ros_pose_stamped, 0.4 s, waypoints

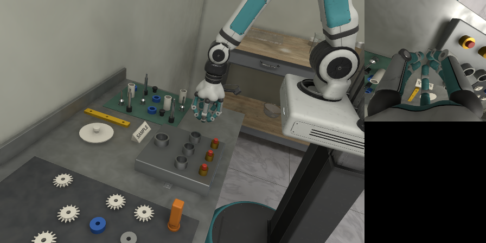R 411 45 109, 0 1 -100, 56 83 0, 21, tips 0 -19 147, 17 -6 147, 11 15 147, -11 15 147, -18 -6 147. Base. Camera 329 923 638, 15 -82 -54, -95 -27 15
pose: {position: {x: 0.4105, y: 0.0454, z: 0.1087}, orientation: {x: -0.294, y: -0.956, z: -0.003, w: 0.002}}
gripper: {position: 0.0207}
thumb: {thumb_x: 0.0000, thumb_y: -0.0186, thumb_z: 0.1470}
index: {index_x: 0.0175, index_y: -0.0059, index_z: 0.1467}
middle: {middle_x: 0.0108, middle_y: 0.0148, middle_z: 0.1468}
ring: {ring_x: -0.0106, ring_y: 0.0147, ring_z: 0.1469}
little: {little_x: -0.0181, little_y: -0.0060, little_z: 0.1466}
base: {forward: 0.0000, left: 0.0000, turn_left: 0.000}

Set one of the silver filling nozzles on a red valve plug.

pose: {position: {x: 0.4693, y: -0.0347, z: 0.1112}, orientation: {x: -0.294, y: -0.956, z: 0.000, w: 0.000}}
gripper: {position: 0.0206}
thumb: {thumb_x: 0.0000, thumb_y: -0.0191, thumb_z: 0.1469}
index: {index_x: 0.0173, index_y: -0.0060, index_z: 0.1467}
middle: {middle_x: 0.0113, middle_y: 0.0152, middle_z: 0.1468}
ring: {ring_x: -0.0106, ring_y: 0.0146, ring_z: 0.1469}
little: {little_x: -0.0180, little_y: -0.0061, little_z: 0.1466}
base: {forward: -0.0004, left: 0.0008, turn_left: 0.000}
